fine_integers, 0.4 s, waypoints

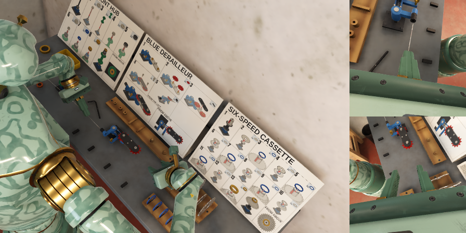R 367 -236 171, 15 69 -71, 98 -21 1, 38. L 361 157 61, 0 -68 -73, -100 -1 0, 0. Base. Camera -140 -610 1314, 49 34 -80, 71 -69 14
36715,-23610,17057,-19702,-15906,-8209,3844,36084,15703,6063,17895,-17779,6994,0,0,0,0

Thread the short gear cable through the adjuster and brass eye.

36731,-23626,17042,-19701,-15903,-8207,3844,36286,15493,6150,17815,-17852,6954,0,-6,1,1
